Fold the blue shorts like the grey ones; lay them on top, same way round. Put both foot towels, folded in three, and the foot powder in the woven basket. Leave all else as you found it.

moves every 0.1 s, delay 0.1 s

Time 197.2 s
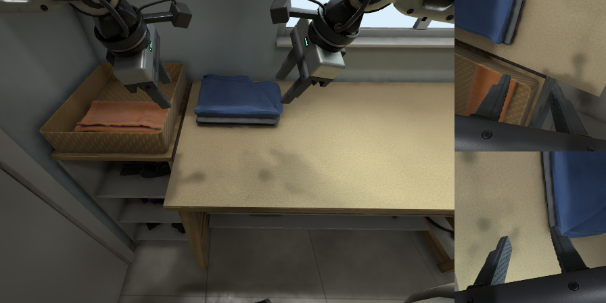C548 R531561347473590534493462592050e609517291 L470561344514591538507537408051e408503279 E488548

B497500458
B497500453
L501500500 B497500448
B496500443
R501500499 B496500438
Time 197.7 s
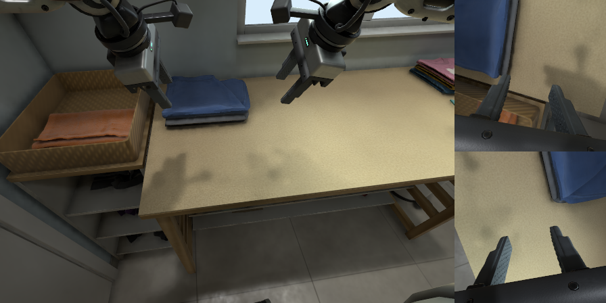C548 R531561347473590534493462592050e610517290 L471562344514591538507537407051e409503280 E488548

B496500433
B496501429
B496501426
R500500500 B495500423
B495500421
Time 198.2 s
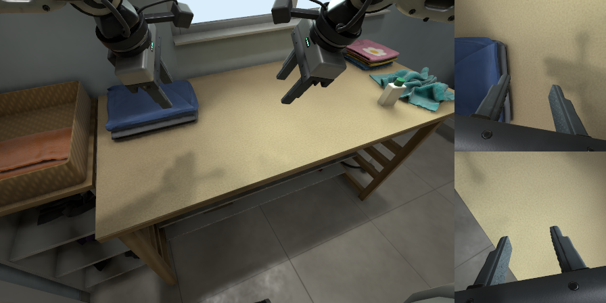C548 R531561347473590534493462592050e611517289 L471562344514591538507537408051e409503281 E488548

L501500500 B495500418
B495501416
R500500500 B495501415
B495500414
B495500414
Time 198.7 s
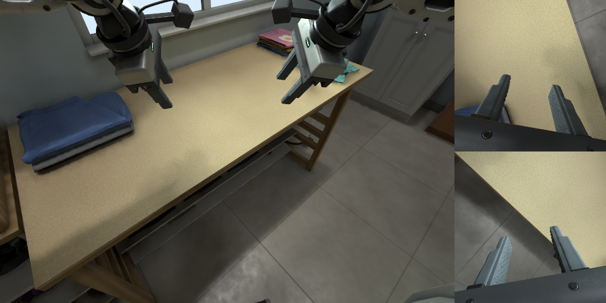C548 R531561347473590534493462592050e611517289 L471562344514591538507537407051e410503281 E488548

B495500414
B495501414
B495501415
B495500417
B495500419
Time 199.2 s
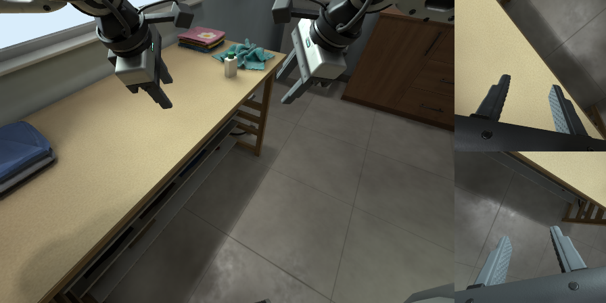C548 R531561347473590534493462592050e611517289 L471562344514591538507537407051e409503281 E488548

B495500421
B495500424
B496500427
B496501431
B496501435
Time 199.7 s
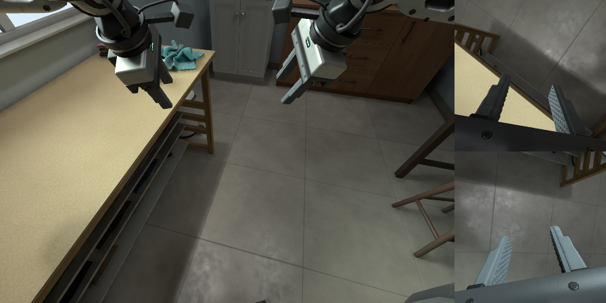C548 R531561347473590534493462592050e610517290 L471562344514591538507537407051e409503280 E488548

B496500439
B497500444
L500500500 B497500449
R499500500 B497500454
B497500460
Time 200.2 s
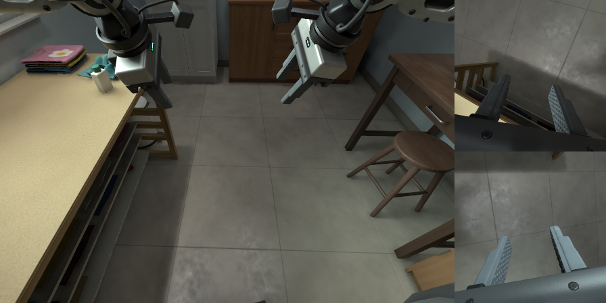C548 R531561347473590534493462592050e609517292 L471562344514591538507537408051e407503278 E488548

R499500500 B498500466
L499500500 B499500472
B499500477
L499500500 B499500484
R499500500 B499500490
